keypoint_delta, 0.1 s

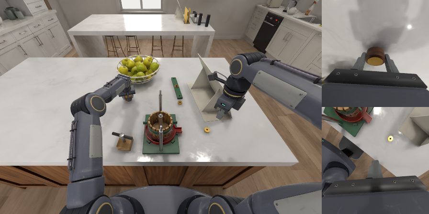R 241 409 330, -1 100 0, 70 1 71, 0. L -242 647 699, -12 92 37, -96 0 -30, 51. Base. Head 0 47. Camera 682, 0 73 68, 100 0 0

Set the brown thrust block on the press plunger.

R500500500 L500479499509499504491499498 B500500500 E500500
